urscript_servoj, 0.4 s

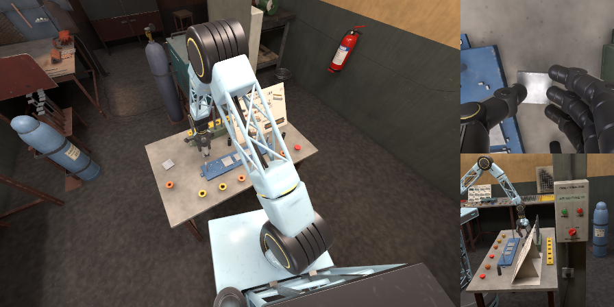R joints -20 46 -1 107 2 26 12, 658 213 70, 0 1 -100, 99 10 0, 25, tips 0 -26 177, 30 22 179, 0 23 179, -30 22 179. Torso joints 608. Camera 11 189 929, 57 -12 -82, -20 -98 0
servoj([-0.3508, 0.8099, -0.0131, 1.8734, 0.0315, 0.4543, 0.2103])
rq_move(213)
set_thumb([0.000, -0.026, 0.177])
set_index([0.030, 0.022, 0.179])
set_middle([0.000, 0.023, 0.179])
set_ring([-0.030, 0.022, 0.179])
set_torso([0.608])

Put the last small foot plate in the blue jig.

servoj([-0.2886, 0.7286, 0.0195, 2.0758, -0.0320, 0.3411, 0.0787])
rq_move(238)
set_thumb([0.000, -0.011, 0.172])
set_index([0.030, 0.014, 0.176])
set_middle([0.000, 0.014, 0.176])
set_ring([-0.030, 0.013, 0.176])
